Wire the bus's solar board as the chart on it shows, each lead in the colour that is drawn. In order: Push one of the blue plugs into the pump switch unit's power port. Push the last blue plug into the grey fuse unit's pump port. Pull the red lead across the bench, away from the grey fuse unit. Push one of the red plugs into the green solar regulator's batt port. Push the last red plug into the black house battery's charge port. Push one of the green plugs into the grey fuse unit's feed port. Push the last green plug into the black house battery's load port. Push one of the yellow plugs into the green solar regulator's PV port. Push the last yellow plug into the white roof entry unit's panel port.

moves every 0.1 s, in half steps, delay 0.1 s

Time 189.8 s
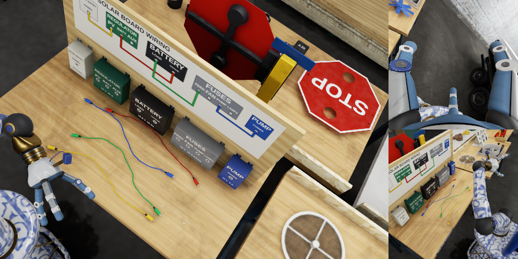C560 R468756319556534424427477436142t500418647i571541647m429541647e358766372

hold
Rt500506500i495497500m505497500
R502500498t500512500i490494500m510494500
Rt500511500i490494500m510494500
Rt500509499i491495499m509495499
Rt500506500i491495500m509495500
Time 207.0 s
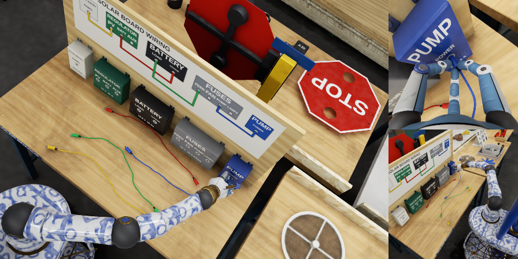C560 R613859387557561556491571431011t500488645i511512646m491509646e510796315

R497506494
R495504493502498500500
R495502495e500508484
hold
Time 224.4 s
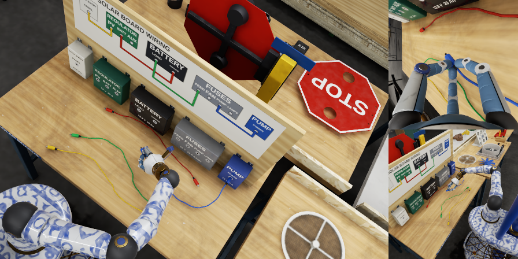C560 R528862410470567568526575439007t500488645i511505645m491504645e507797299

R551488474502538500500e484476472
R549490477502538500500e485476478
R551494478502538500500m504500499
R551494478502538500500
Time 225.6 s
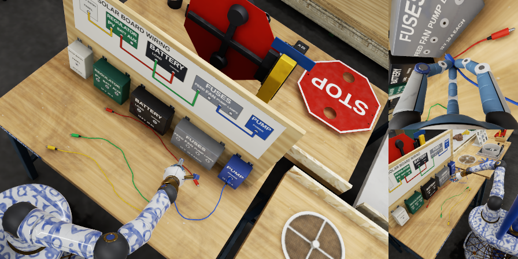C560 R564859401532564570473577442007t500488645i511505645m491504645e501777303

R539500521500522498500
R530502524500514500500
R516502516
hold
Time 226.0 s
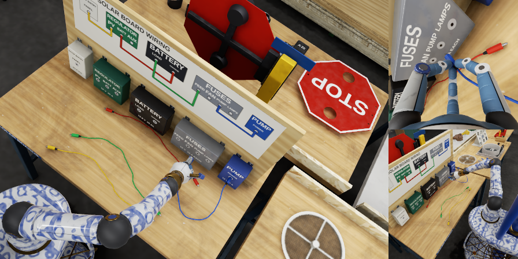C560 R572860405542563565465577447007t500488645i511505645m491504645e502775313

R500498500500500498500
Ri495498497
R500500502
R503500508498500500500
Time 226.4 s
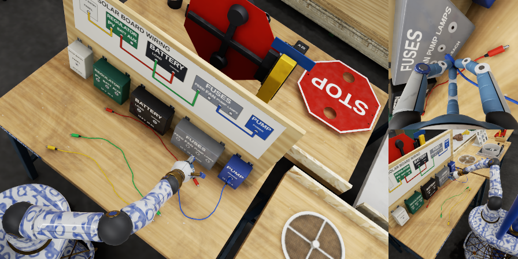C560 R573859405543563565465577447006t500488645i511505645m491504645e502775313

R508500513496498503500
R510500515496498503500
R510498515496498503500
R510498513
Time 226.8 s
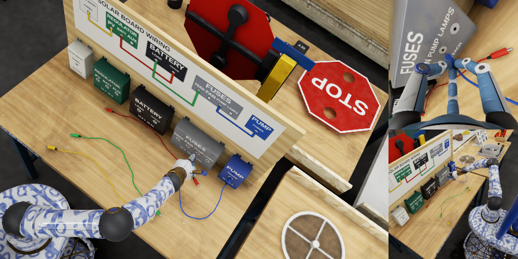C560 R574860408541565564465576445006t500488645i511505645m491504645e502775317

R508500513
R510500511
R508498511i495499498
Ri495498498
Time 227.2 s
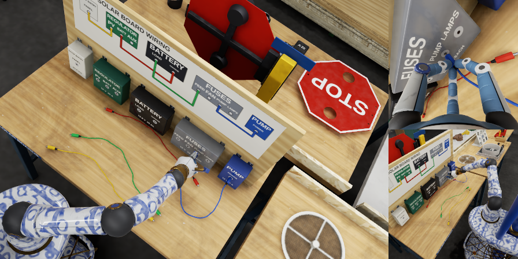C560 R576860410540566563464575444006t500489645i511506645m491504645e503776320

R503500506
hold
hold
R505498507
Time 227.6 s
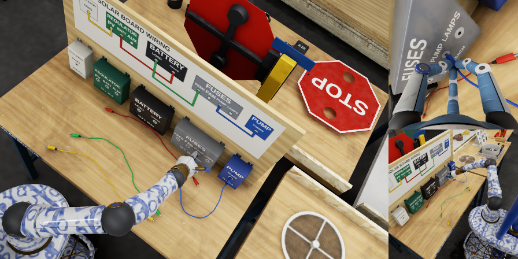C560 R576860410540566563464575444006t500489644i511507645m491505645e503776320

R508496513
R511496519m505497498
R512498525
R514498528
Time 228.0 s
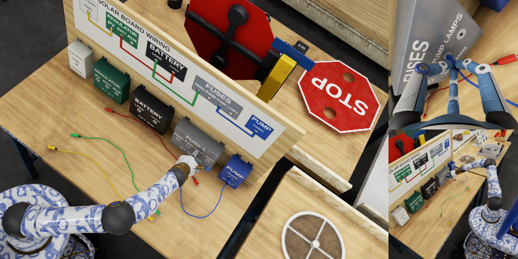C560 R577859411540566563464575444008t500490644i510509645m490508645e503776322

R516498530
R514498524i496493498
hold
hold
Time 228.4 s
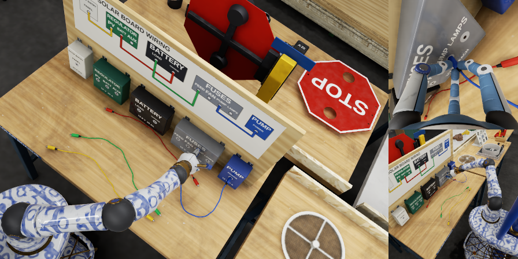C560 R578858413540567563464574444012t500490644i511513645m490511646e503776324

hold
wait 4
R506506511
R500508500
R495506495
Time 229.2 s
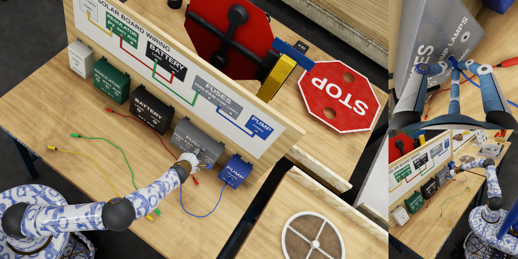C560 R578859413540567563464574444010t500490644i511511645m491510645e503776323

R495504493
R495502497
R498500498
Rt500498501i497499499m502500499
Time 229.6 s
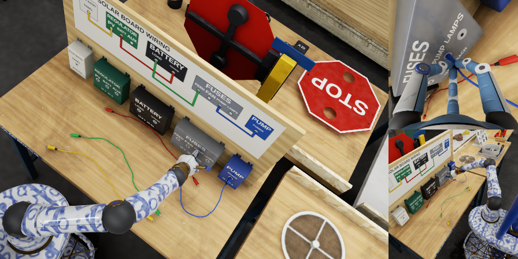C560 R577859412540566563465575444006t500490644i512506646m491504645e503776321

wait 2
Ri498499499m502500499
R500498498
R499498496i497499499
hold
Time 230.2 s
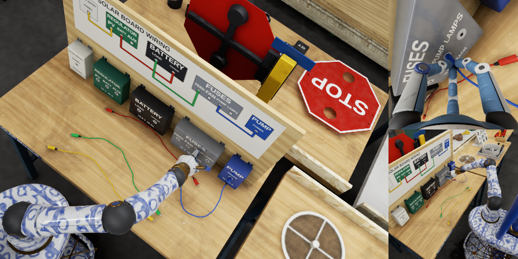C560 R577859411540566564465575444007t500488645i511505646m491504645e503776321

Rt500501500i497499499m503499499
Ri497499499m504499499
hold
Rt500501500i497499499
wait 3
Rt500496501i502502500m499502500
Rt500489502i508506501m492507501
Rt500487501i511507501m488509501
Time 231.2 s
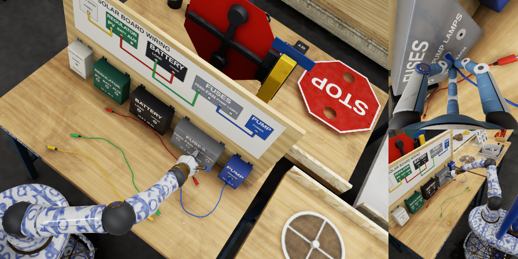C560 R577859411540566564465575445011t500485646i512506646m489505646e503776320

Ri510506501m489508501
Rt500495500m493504500
hold
hold
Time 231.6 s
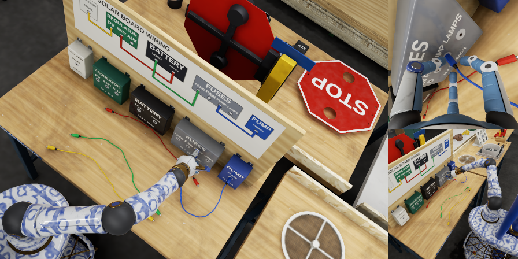C560 R577859411540566564465575444033t500475647i522512647m479512646e503776320

R493496497t500504500i496498500m504498500
R478486485t500505500
R459478480t500505500i495497500
R436480493500502500500t500505500i495497500m504497500
R421490515t500505500i495497500m504497500
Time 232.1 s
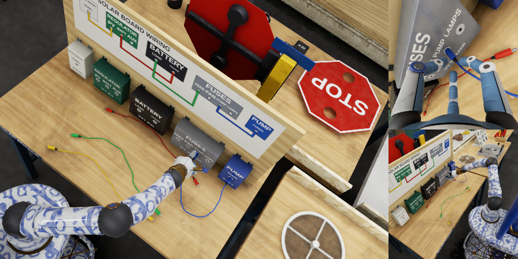C560 R571856408541566563465575445024t500480647i518510647m482511647e498769318

R417500538500502502500t500505500i495497500m504497500
R422510550498502502500t500505500i495497500m504498500
R432522558498502502500t500505500i495497500m504498500
R440528563t500505500i495497500m505498500
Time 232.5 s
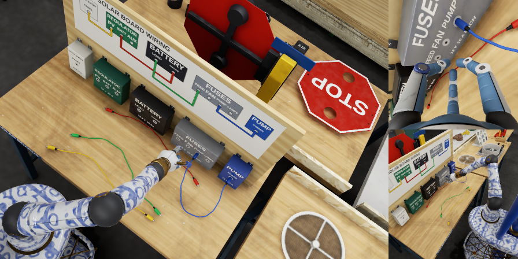C560 R553857416542566562463575445012t500487647i512507647m487508647e493761328

R451534564498502500500t500505500i495497500m505497500e488498585
R464538558t500505500i495497500m505497500e492506582
R481540547500502500500t500505500i495497500m505497500e501518563
R494534531500502500500t500504500i496498499m505497500e508522539
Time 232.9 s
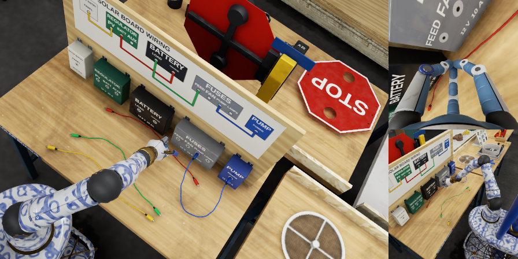C560 R544865429542567561462574445001t500492647i507504648m492505647e492763344

R498518514t500504498i494497497m504498498
R499504504t500506497i492495496m506496496
Ri493496496
Ri493495496m506496497
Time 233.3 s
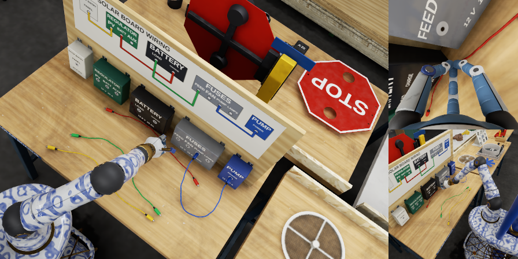C560 R543869432542567561462574445000t500493647i506504648m493504647e493765346

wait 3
R500500502i493496496
hold
hold
R515506506t500505497i494497496
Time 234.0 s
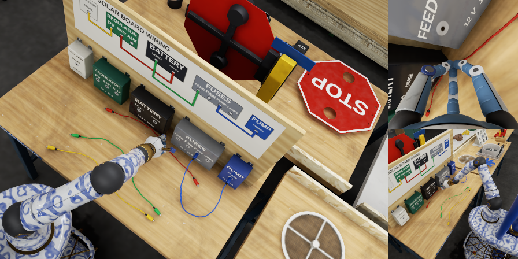C560 R543869432542567561462574445000t500493647i506504648m493504647e493765347

R528514510
R530528512
R523536509
R513534504
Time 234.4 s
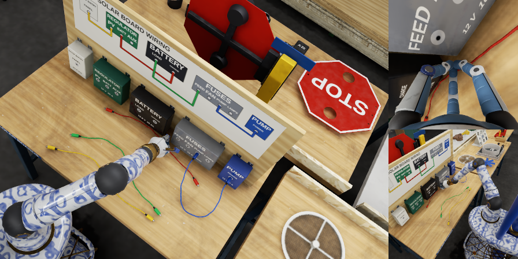C560 R549874434542567561461574445000t500493647i506504648m493504647e497771348

R502528498t500504498m506497497
R485516478
R469508456t500506497i491496496m507497496
R459506441t500511495i487495493m511495493
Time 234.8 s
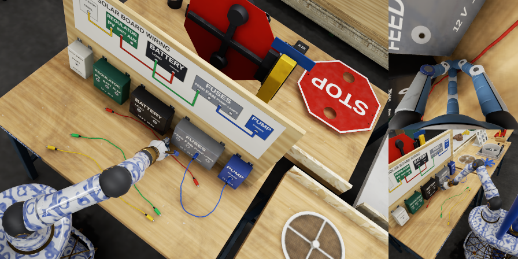C560 R547877430543566561462575446000t500492648i506502647m493502647e499772345

R454504436t500512494i486494492m513495492
R452504436i486494492e492478459
R452504436t500512494e490478461
R454504436t500513494e492480459
